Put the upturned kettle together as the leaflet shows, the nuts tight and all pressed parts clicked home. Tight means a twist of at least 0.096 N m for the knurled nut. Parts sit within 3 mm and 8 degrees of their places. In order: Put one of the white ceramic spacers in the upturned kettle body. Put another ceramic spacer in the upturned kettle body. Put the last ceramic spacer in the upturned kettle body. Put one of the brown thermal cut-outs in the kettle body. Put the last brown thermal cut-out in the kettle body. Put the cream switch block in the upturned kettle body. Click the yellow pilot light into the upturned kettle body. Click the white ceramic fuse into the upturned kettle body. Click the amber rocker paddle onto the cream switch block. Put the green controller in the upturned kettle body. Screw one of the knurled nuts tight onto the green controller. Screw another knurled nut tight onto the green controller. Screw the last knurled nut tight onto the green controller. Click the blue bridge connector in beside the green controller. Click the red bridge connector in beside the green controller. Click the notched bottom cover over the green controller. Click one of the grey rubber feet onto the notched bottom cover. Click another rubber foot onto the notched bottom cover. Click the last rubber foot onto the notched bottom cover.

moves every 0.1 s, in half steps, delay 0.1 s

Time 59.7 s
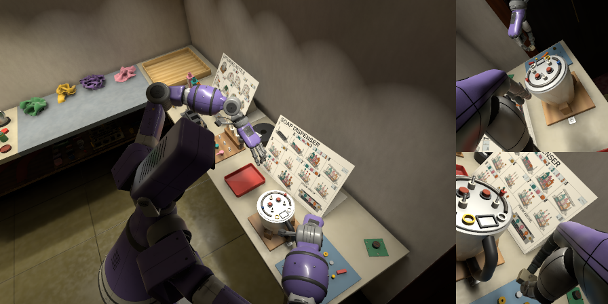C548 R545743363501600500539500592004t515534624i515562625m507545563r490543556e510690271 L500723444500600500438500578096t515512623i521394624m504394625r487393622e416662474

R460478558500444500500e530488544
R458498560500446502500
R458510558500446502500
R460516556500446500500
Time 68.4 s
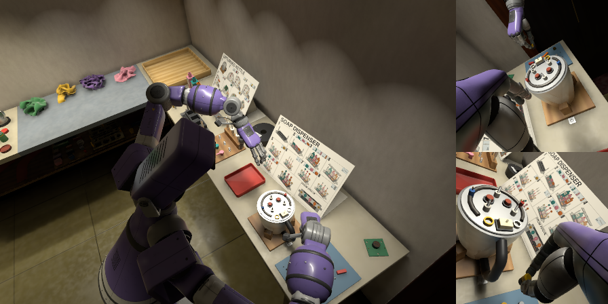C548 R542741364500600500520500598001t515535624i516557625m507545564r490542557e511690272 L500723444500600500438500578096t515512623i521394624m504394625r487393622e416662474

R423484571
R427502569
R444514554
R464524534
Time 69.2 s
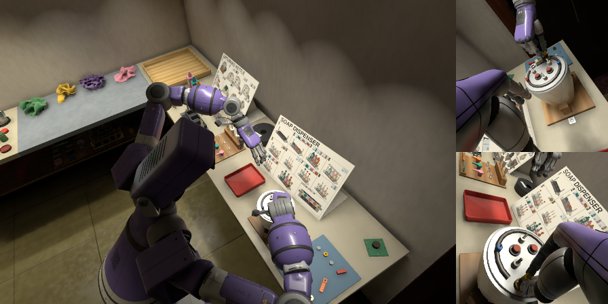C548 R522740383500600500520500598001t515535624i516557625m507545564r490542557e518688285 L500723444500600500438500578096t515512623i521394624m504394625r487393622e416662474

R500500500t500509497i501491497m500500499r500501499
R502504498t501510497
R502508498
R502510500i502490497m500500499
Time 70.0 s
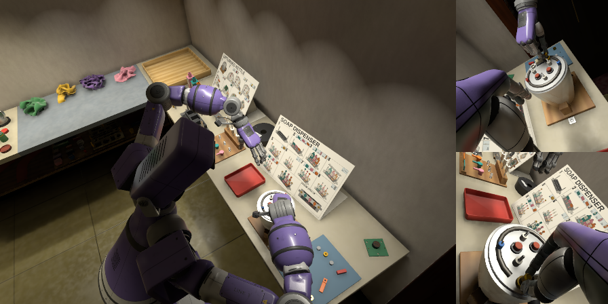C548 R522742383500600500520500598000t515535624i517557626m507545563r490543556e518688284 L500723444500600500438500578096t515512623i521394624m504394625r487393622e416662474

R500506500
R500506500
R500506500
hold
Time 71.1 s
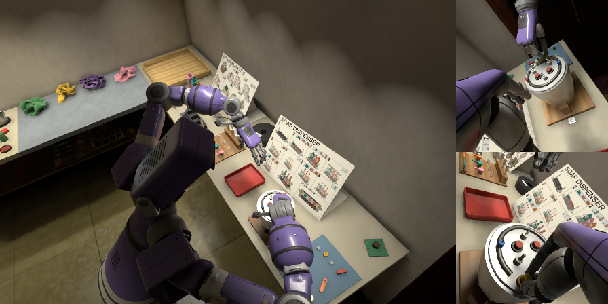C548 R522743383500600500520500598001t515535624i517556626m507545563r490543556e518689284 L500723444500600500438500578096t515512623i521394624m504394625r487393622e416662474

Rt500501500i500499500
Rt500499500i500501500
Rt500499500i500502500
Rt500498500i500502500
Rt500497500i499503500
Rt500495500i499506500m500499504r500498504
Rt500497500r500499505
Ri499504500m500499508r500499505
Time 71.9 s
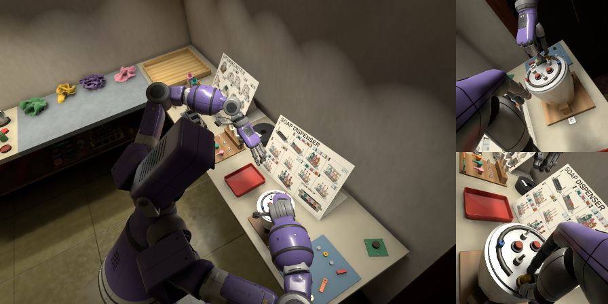C548 R522743383500600500520500598008t515530624i516562626m507544565r490542558e518689284 L500723444500600500438500578096t515512623i521394624m504394625r487393622e416662474

Rr500499505
R500492498m500501504r500499504 L488508510500494500500
R502476496500496500500m500500502r500499504e498486498 L466522524500482500500
R516464484500488500500m499500502e492480488 L444536540500472500500
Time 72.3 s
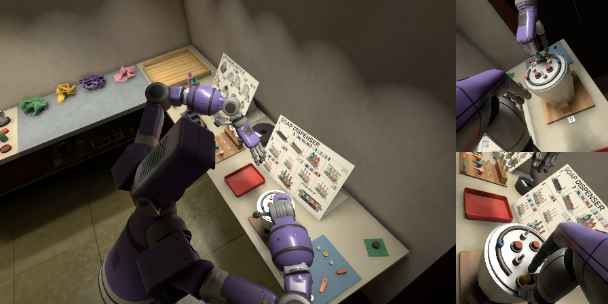C548 R522742383500600500520500598010t515529624i515565626m507544571r490541564e518689284 L498725445500600500435500576096t515512623i521394624m504394625r487393622e415662475

R534462464500478500500 L430546549500470500500
R550460446500470500500m500500502 L426548551500470500500
R560462436500464500500 L422554553500470500500
R560462438500464500500 L424550553500472500500
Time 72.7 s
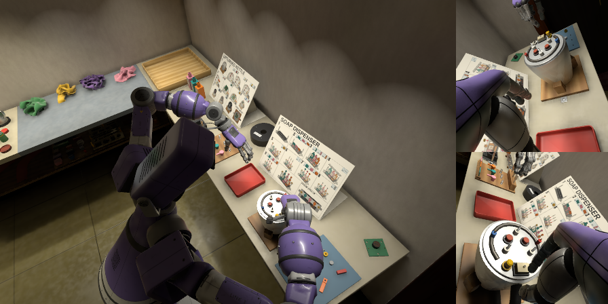C548 R530734374500600500502500600010t515529624i515565626m506543573r490540566e515686279 L483734455500600500420500560096t515512623i521394624m504394625r487393622e397668478

R560462438500464500500 L422552553500470502500
R554464444498466500500 L422552553500470502500
R544472454498466500500 L424550553500470502500
R530482470498472500500 L422552555500470502500
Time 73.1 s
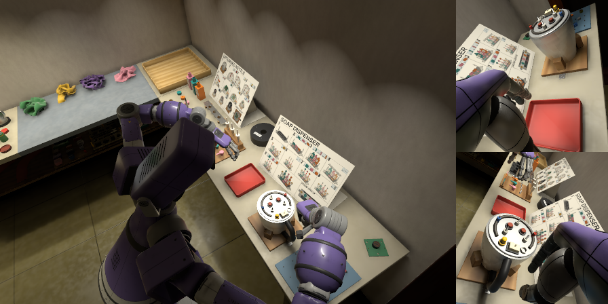C548 R542726362500600501478500597010t515529624i515565626m507543574r490540566e513687276 L467745466500600500409500542096t515512623i521394624m504394625r487393622e376685477

R514492486 L424552555502470502500e426640443
R504498498498496500500e502492504 L422552555502470502500e436606436
R500500500 L420552555502470502500e442578434
L424548553500470502500
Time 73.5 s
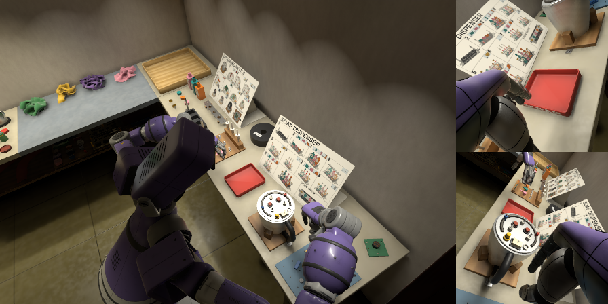C548 R545724360500600500468500595010t515529624i515565626m507543574r490540566e514686278 L451756477501600499402501521096t515512623i521394624m504394625r487393622e360714465

L434544548500470502500
L450532536502476502500
L476514516
hold
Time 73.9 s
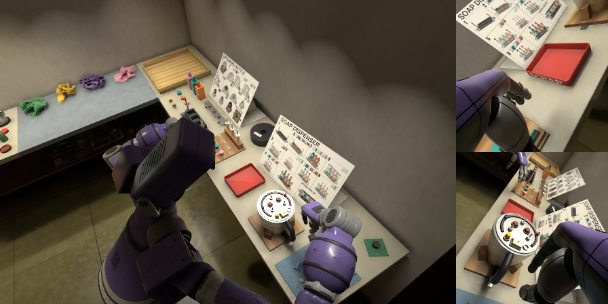C548 R545724360500600500468500595010t515529624i515565626m507543574r490540566e515686278 L439764485500600500400500503096t515512623i521394624m504394625r487393622e352724454

L500500500500500502500
hold
hold
hold
B500502500
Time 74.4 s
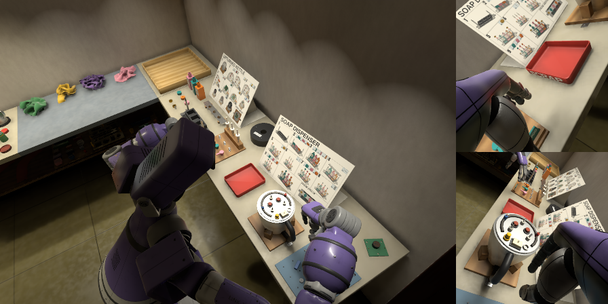C548 R545724360500600500468500595010t515529624i515565626m507543574r490540566e515686278 L439764485499600500400499502096t515512623i521394624m504394625r487393622e351724454

B500505500
L500500502 B500507500
B500510500
B500512500
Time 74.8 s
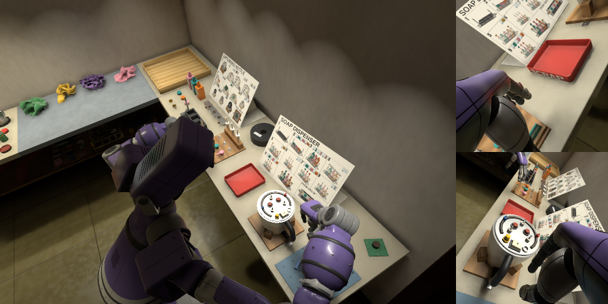C548 R544724362500600500468500595010t515529624i515565626m507543574r490540566e514686280 L438764487499600500400499502096t515512623i521394624m504394625r487393622e350724455

B501514500
B501516500
B501519500
B500521499
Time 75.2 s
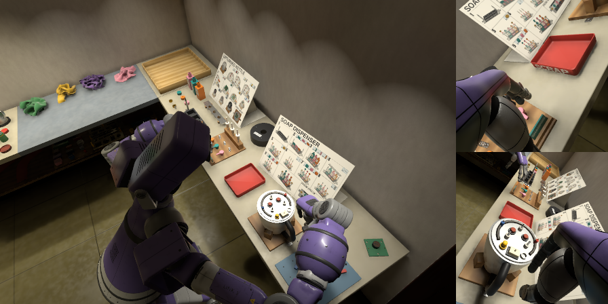C548 R541724367500600500468500595010t515529624i515565626m507543574r490540566e511686285 L435764493499600500400499502096t515512623i521394624m504394625r487393622e348724460

B500524499
B500525500
B501527500
B501529500
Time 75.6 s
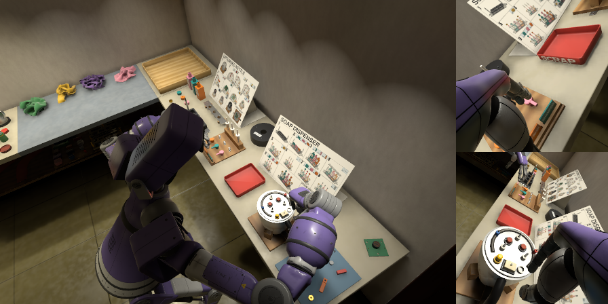C548 R536724376500600500468500595010t515529624i515565626m507543574r490540566e507686293 L431764502499600500400499503096t515512623i521394624m504394625r487393622e344724469

B501531500
B500533500
B501534499
B501535499
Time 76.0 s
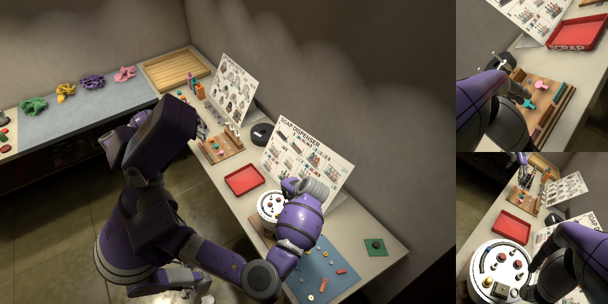C548 R530724387500600500468500595010t515529624i515565626m507543574r490540566e501686304 L425764513499600500400499503096t515512623i521394624m504394625r487393622e338724480

B501536500
B500538500
B501539500
B501540500
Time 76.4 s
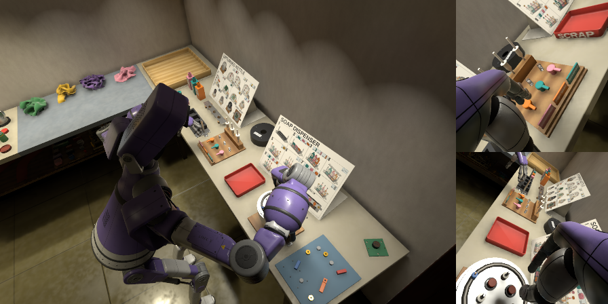C548 R523724401500600500469500595010t515529624i515565626m507543574r490540566e494686318 L418764527499600500400499503096t515512623i521394624m504394625r487393622e331724494

B501540500
B501541499
B501542499
B501542500
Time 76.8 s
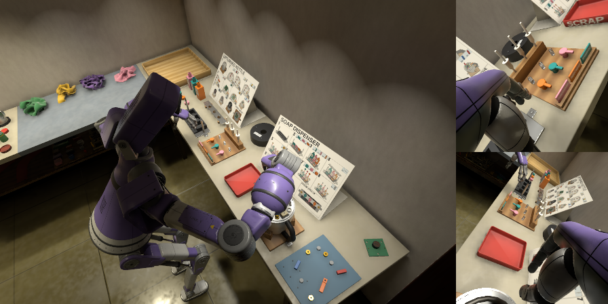C548 R516724416500600500469500595010t515529624i515565626m507543574r490540566e486686333 L411764542499600500400499503096t515512623i521394624m504394625r487393622e324724509

B501543500
B501542500
B501542499
B501542500
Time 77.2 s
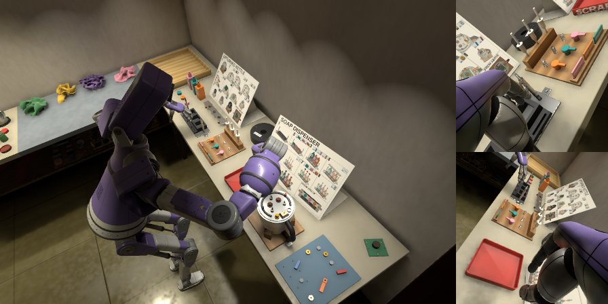C548 R508724432500600500469500595010t515529624i515565626m507543574r490540566e478686348 L402764558499600500400499503096t515512623i521394624m504394625r487393622e316724525

B500541500
B500540500
B501540499
B501539499
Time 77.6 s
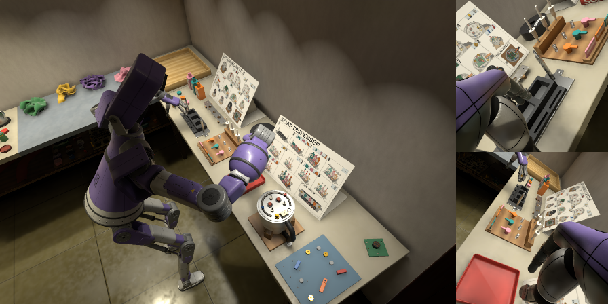C548 R500724447500600500469500595010t515529624i515565626m507543574r490540566e470686364 L395764573500600500400500503096t515512623i521394624m504394625r487393622e308724540

B501539500
B501537500
B501535500
B501534499
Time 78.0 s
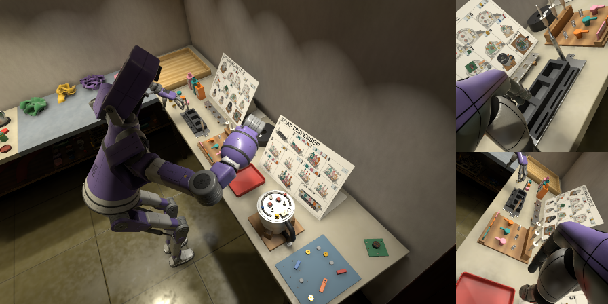C548 R492724461500600500469500595010t515529624i515565626m507543574r490540566e463686378 L388764588500600500400500503096t515512623i521394624m504394625r487393622e300724555

B501533500
B500531500
B500529500
B501528499
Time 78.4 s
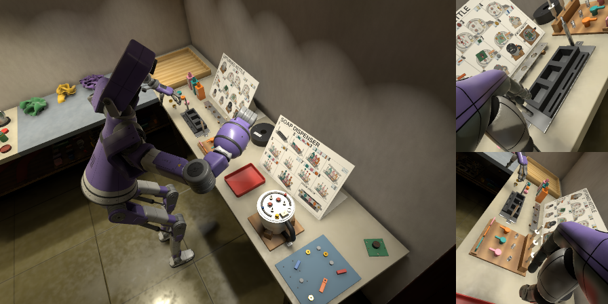C548 R486724473500600500469500595010t515529624i515565626m507543574r490540566e456686390 L382764600499600500400499503096t515512623i521394624m504394625r487393622e294724567

B501526500
B501524500
B500522500
B500520500
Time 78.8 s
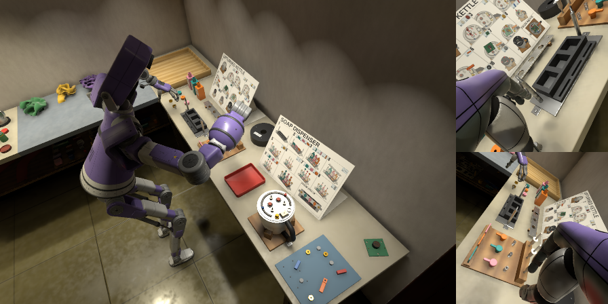C548 R482724483500600500469500595010t515529624i515565626m507543574r490540566e451686400 L377764609500600500400500503096t515512623i521394624m504394625r487393622e289724577

B500518500
B500515500
B500512500
B501510500
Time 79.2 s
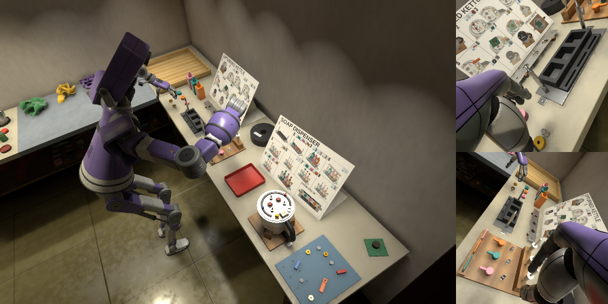C548 R478724489500600500469500595010t515529624i515565626m507543574r490540566e448686407 L374764616499600500400500503096t515512623i521394624m504394625r487393622e286724584

B501507500
B500505500
B500503500
hold
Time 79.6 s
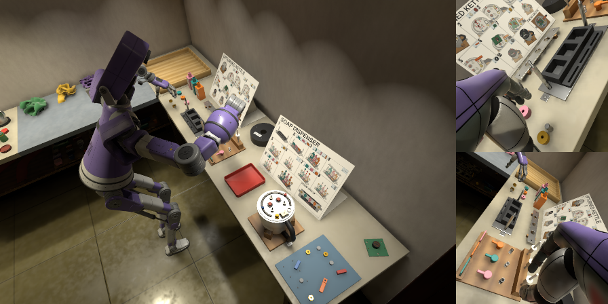C548 R477724491500600500469500595010t515529624i515565626m507543574r490540566e446686410 L373764618499600500400499503096t515512623i521394624m504394625r487393622e285724587

hold
hold
E506500
E524500
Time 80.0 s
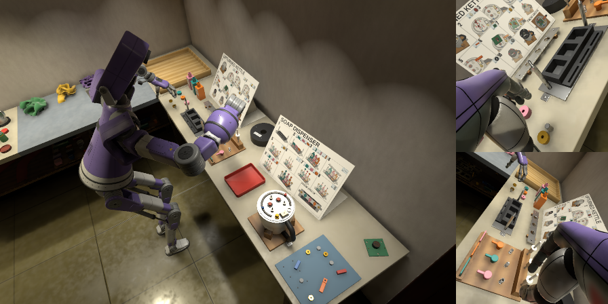C548 R477724491500600500469500595010t515529624i515565626m507543574r490540566e446686410 L373764618499600500400499503096t515512623i521394624m504394625r487393622e284724587

E552501
E584502
E614503
E639503
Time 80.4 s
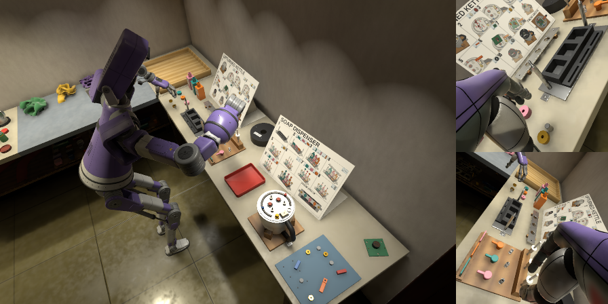C548 R477724491500600500469500595010t515529624i515565626m507543574r490540566e446686410 L372764618499600500400499503096t515512623i521394624m504394625r487393622e284724587

E656504
E665504
E665504
E657503
